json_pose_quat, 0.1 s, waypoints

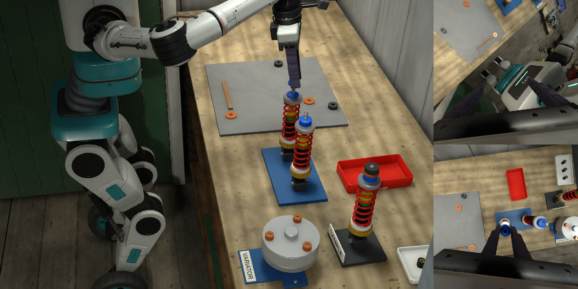R 510 -401 272, 16 -6 -98, -33 -94 0, 30. L 276 92 466, -28 -31 -91, -51 -76 42, 128. Base. Camera 76 -1685 1124, 14 77 -62, 98 -18 -1
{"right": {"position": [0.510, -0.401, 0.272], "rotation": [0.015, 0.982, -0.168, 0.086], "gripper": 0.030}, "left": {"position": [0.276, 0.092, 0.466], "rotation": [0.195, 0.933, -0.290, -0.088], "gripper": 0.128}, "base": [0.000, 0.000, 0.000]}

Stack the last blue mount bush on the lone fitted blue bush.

{"right": {"position": [0.510, -0.401, 0.258], "gripper": 0.001}, "left": {"rotation": [0.195, 0.933, -0.289, -0.089]}}
